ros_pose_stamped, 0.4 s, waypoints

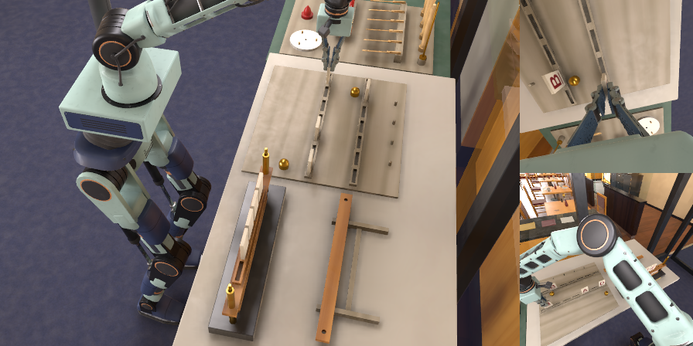R 492 357 95, 0 0 -100, -100 0 0, 7. Base. Camera 565 -934 1145, -14 62 -77, 98 22 0
pose: {position: {x: 0.4917, y: 0.3569, z: 0.0951}, orientation: {x: -0.707, y: 0.707, z: -0.001, w: 0.002}}
gripper: {position: 0.0069}
base: {forward: 0.0000, left: 0.0000, turn_left: 0.000}

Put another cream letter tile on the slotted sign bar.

pose: {position: {x: 0.4841, y: 0.2128, z: 0.1397}, orientation: {x: -0.707, y: 0.707, z: -0.003, w: 0.012}}
gripper: {position: 0.0001}
